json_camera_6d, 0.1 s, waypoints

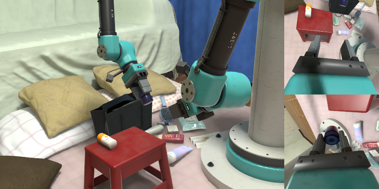R 4 -6 1130, 44 86 -27, -49 48 73, 41. L 118 37 853, -41 25 88, 82 -33 47, 60. Camera 726, -4 -94 -34
{"right": {"position": [0.004, -0.006, 1.130], "rotation": [-0.753, 0.188, -0.631, -0.492, 0.476, 0.729], "gripper": 0.041}, "left": {"position": [0.118, 0.037, 0.853], "rotation": [-0.402, -0.913, 0.067, 0.819, -0.325, 0.473], "gripper": 0.060}}

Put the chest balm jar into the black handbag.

{"right": {"position": [-0.013, -0.030, 1.214], "rotation": [-0.432, 0.047, -0.901, -0.806, 0.427, 0.409], "gripper": 0.031}, "left": {"position": [0.145, 0.017, 0.819], "rotation": [-0.448, -0.894, 0.016, 0.789, -0.387, 0.477], "gripper": 0.060}}
